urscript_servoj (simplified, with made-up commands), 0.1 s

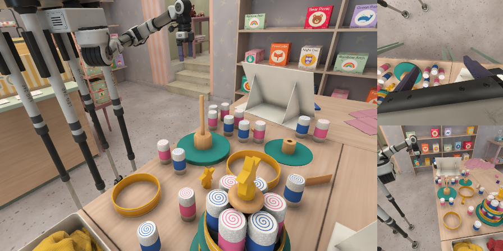R joints -102 94 68 115 76 108 164, 533 296 1086, 0 0 -100, 0 100 0, 110. Torso joints 670. Base. Camera 967 -696 1274, -36 80 -49, 92 38 -6
servoj([-1.7818, 1.6446, 1.1857, 2.0093, 1.3315, 1.8843, 2.8618])
rq_move(0)
set_torso([0.670])
set_base([0.000, 0.000, 0.0000])

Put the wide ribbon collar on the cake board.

set_base([0.020, 0.033, -0.0402])
